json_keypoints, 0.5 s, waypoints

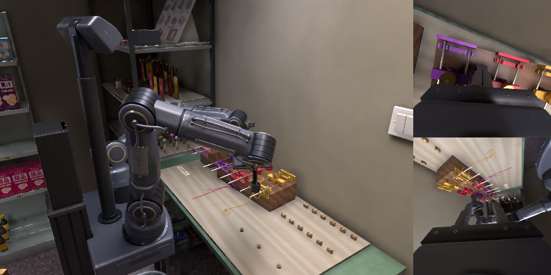R 369 -318 1081, 37 70 -62, -89 46 -1, 50. L 614 -34 917, 31 -1 -95, 24 -97 9, 0. Base. Camera -165 -977 1522, 47 80 -37, 86 -51 -2
{"right": {"points": [325.2, -401.5, 1155.2, 400.1, -334.0, 1081.3, 338.2, -301.9, 1080.8]}, "left": {"points": [576.1, -32.9, 1031.0, 616.0, -44.2, 918.0, 611.1, -24.8, 916.1]}, "base": [0.0, 0.0, 0.000]}

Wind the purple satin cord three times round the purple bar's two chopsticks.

{"right": {"points": [325.0, -401.5, 1155.2, 399.8, -334.0, 1081.4, 338.0, -301.9, 1080.9]}, "left": {"points": [583.6, -32.1, 1031.9, 622.0, -54.7, 918.5, 612.3, -13.9, 914.9]}}
